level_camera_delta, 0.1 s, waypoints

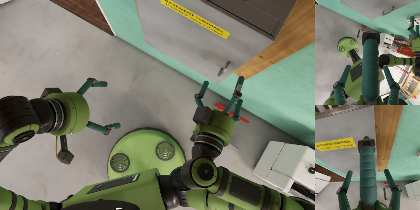R 162 703 96, 38 34 86, 90 -33 -27, 101. L -143 671 40, 45 88 13, 84 -47 28, 102. Camera 2222, -2 100 7, 100 2 0

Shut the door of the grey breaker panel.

done
